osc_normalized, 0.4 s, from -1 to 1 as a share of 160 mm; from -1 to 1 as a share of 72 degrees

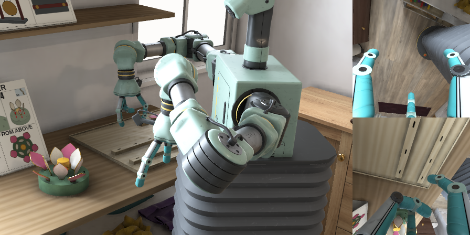R 338 -456 144, -7 11 -99, -49 86 13, 66, tips 0 28 103, 41 24 147, -41 24 147. L 270 266 290, 0 0 -100, 0 -100 0, 142, tips 0 82 147, 71 -41 147, -71 -41 147. Base. Camera 418 1409 862, -12 -93 -35, -99 11 6

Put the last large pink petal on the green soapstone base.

[0.004, -0.006, -0.005, 0.000, 0.000, 0.000, 0.07, 0.000, 0.000, 0.000, 0.000, 0.000, 0.000, 0.000, 0.000, 0.000, 0.004, -0.008, 0.001, 0.000, 0.000, 0.000, -1.00, 0.000, 0.000, 0.000, 0.000, 0.000, 0.000, 0.000, 0.000, 0.000, -0.476, -0.410, -0.002]
